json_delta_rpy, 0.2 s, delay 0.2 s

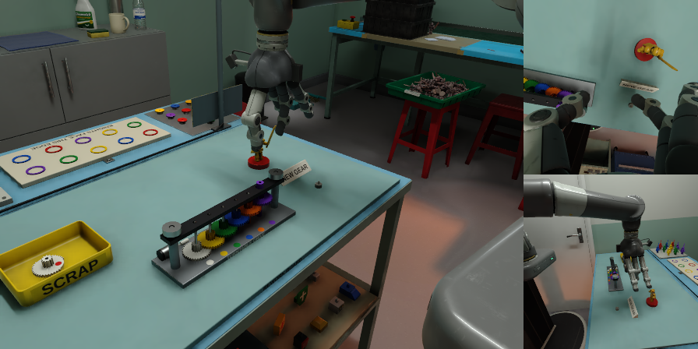R 651 -46 147, 0 0 -100, 33 -94 0, 69, tips 0 -47 176, 30 117 164, 0 45 178, -30 125 157. Base. Camera 34 471 493, 68 -55 -49, -62 -79 3

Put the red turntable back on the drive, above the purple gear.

{"arm": {"position": {"x": 21.3, "y": -12.2, "z": -0.2}, "rotation": {"roll": 0.1, "pitch": -0.2, "yaw": 17.1}}}
